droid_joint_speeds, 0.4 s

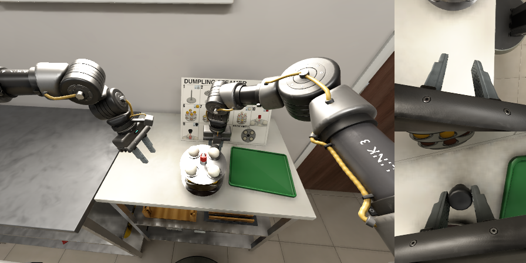R joints 100 -6 -127 68 -57 23 -15, 591 -30 35, 0 0 -100, 4 -100 0, 34. L joints 108 45 -108 120 -61 18 -117, 447 211 143, -8 -34 -94, -97 24 0, 38. Torso joints 745. Base. Camera 132 8 584, 71 7 -70, 9 -100 0

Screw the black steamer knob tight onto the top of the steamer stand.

[0.43, 0.06, 0.10, 0.33, -0.06, 0.22, -0.44, 1.00, 0.00, 0.00, 0.00, -0.01, 0.00, 0.00, 0.00, 0.65, 0.000, 0.000, 0.000, 0.000]
